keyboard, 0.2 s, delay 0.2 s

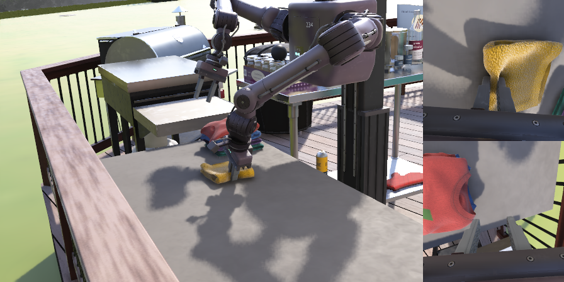R -58 375 1728, -39 91 -17, -83 -42 -35, 40. L 27 556 1406, -16 90 40, -35 -43 83, 10. Base. Camera 1375, -2 30 95, 100 7 0

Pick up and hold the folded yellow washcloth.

R> a1 f1 s3 j1 L> r9 w1 k1 x4
